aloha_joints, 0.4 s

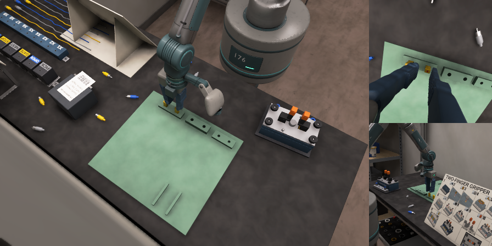R joints 10 35 108 0 36 -8, 550 -86 67, 1 0 -100, 3 100 0, 27. Torso joints 220. Base. Camera 948 195 810, -41 -27 -87, -53 85 -1
[0.166, 0.615, 1.888, 0.008, 0.628, -0.141, 0.31, 0.220, 0.000, 0.000, 0.000]

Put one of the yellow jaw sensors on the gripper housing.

[0.158, 0.626, 1.895, -0.008, 0.609, -0.130, 0.23, 0.220, 0.000, 0.000, 0.000]
